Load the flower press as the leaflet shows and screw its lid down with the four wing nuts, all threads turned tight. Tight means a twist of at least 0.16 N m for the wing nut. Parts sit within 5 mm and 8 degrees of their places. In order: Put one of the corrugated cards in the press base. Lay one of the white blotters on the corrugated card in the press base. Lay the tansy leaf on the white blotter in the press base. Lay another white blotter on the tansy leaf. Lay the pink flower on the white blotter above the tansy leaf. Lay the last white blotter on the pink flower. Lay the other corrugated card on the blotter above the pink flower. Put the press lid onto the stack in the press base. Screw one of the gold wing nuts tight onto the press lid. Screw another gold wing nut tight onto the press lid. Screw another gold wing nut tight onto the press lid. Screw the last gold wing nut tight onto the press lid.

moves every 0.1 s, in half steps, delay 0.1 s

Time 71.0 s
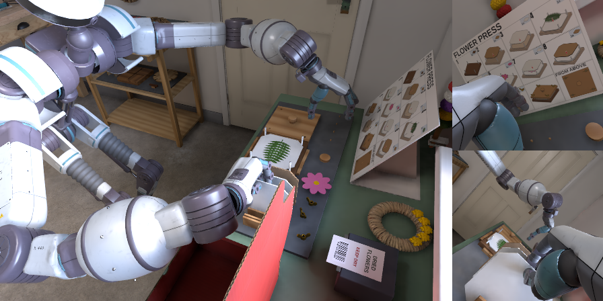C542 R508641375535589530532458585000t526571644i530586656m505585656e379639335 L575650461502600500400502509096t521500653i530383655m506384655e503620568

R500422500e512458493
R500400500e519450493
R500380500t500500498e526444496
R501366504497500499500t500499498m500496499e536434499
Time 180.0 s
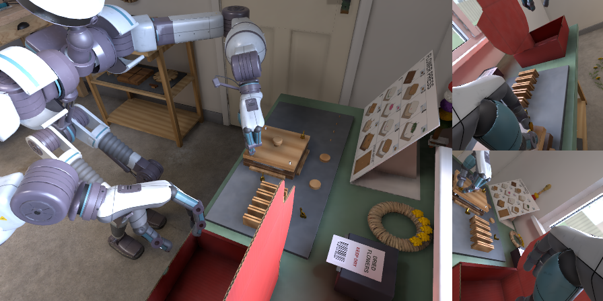C542 R466628338542588479586469541046t522525653i530592654m506591654e310607327 L507659435502600492486508599000t526453651i524424654m509444578e501613578

L497500499500518500500
L497500499501514502500t495492497
L497500499501512502500
L497500499500512500500
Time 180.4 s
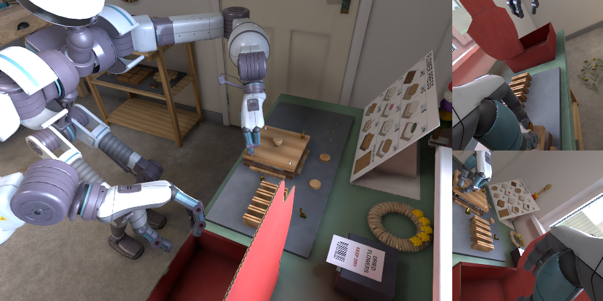C542 R466628338542588479586469541046t522525653i530592654m506591654e310607327 L507659435501600492497508600000t526454651i524424654m509444578e501613578

L497500499500512500500e502496495
L497500499500512500500
L497500499500512500500t493492497
L497500499500512500500
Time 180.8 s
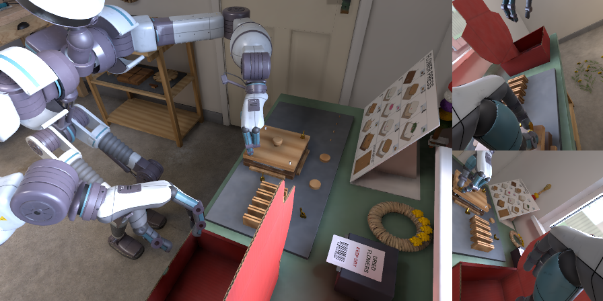C542 R466628338542588479586469541046t522525653i530592654m506591654e310607327 L507659435500600492504508600000t526454651i524424654m509444578e501613577

L497500499501512502500
L500500500500500500500
hold
Lt496490497i502513496
